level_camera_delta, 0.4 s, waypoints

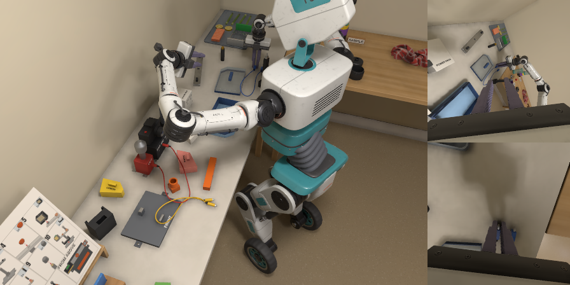R 232 1133 1671, -1 100 0, 96 1 -29, 10. L -57 831 1266, 45 49 75, 38 -86 33, 30. Base. Camera 1928, 0 72 69, 100 0 0

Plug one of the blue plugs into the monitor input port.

R485383485502483509490 L504504508500500500503 B500500500
